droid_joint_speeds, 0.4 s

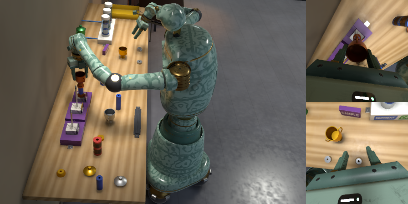R joints 109 125 -94 128 -107 74 -33, 340 -497 117, 49 13 -86, 26 -97 0, 54. L joints 98 15 -64 68 133 -144 -136, 608 112 177, 0 0 -100, -88 -47 0, 56. Torso joints 226. Base. Camera 314 1604 1259, -6 -77 -63, -100 0 9

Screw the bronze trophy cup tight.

[0.00, 0.00, 0.00, 0.00, 0.00, 0.00, 0.00, 0.51, -0.01, 0.01, 0.01, 0.02, -0.02, 0.02, -0.01, 0.05, 0.000, 0.000, 0.000, 0.000]
